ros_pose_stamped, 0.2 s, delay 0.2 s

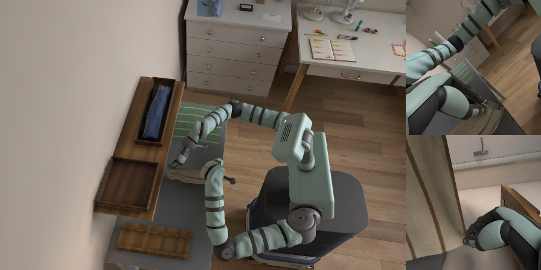R 684 18 934, 63 19 -76, 9 95 31, 0, tips 14 36 105, 18 47 105, 4 43 107. L 476 23 935, -8 1 -100, 3 100 0, 0, tips 13 -29 105, 19 -41 105, 3 -43 106. Base. Camera 522 623 2111, 3 -55 -83, -99 -11 4
right_pose: {position: {x: 0.6841, y: 0.0182, z: 0.9338}, orientation: {x: 0.092, y: 0.932, z: 0.132, w: 0.324}}
right_gripper: {position: 0.0000}
right_thumb: {thumb_x: 0.0144, thumb_y: 0.0357, thumb_z: 0.1045}
right_index: {index_x: 0.0180, index_y: 0.0471, index_z: 0.1047}
right_middle: {middle_x: 0.0040, middle_y: 0.0429, middle_z: 0.1067}
left_pose: {position: {x: 0.4757, y: 0.0235, z: 0.9354}, orientation: {x: -0.013, y: -0.999, z: -0.003, w: 0.038}}
left_gripper: {position: 0.0000}
left_thumb: {thumb_x: 0.0126, thumb_y: -0.0295, thumb_z: 0.1052}
left_index: {index_x: 0.0186, index_y: -0.0413, index_z: 0.1052}
left_middle: {middle_x: 0.0027, middle_y: -0.0428, middle_z: 0.1064}
base: {forward: 0.0000, left: 0.0000, turn_left: 0.000}

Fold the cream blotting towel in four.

right_pose: {position: {x: 0.6894, y: -0.0090, z: 0.9124}, orientation: {x: 0.097, y: 0.937, z: 0.159, w: 0.295}}
right_thumb: {thumb_x: 0.0137, thumb_y: 0.0488, thumb_z: 0.0994}
right_index: {index_x: 0.0168, index_y: 0.0403, index_z: 0.1023}
right_middle: {middle_x: 0.0033, middle_y: 0.0358, middle_z: 0.1026}
left_pose: {position: {x: 0.4814, y: -0.0041, z: 0.9139}, orientation: {x: -0.012, y: -0.998, z: -0.033, w: 0.046}}
left_thumb: {thumb_x: 0.0143, thumb_y: -0.0470, thumb_z: 0.0992}
left_index: {index_x: 0.0167, index_y: -0.0325, index_z: 0.1019}
left_middle: {middle_x: 0.0040, middle_y: -0.0367, middle_z: 0.1029}
base: {forward: 0.0001, left: -0.0001, turn_left: 0.000}
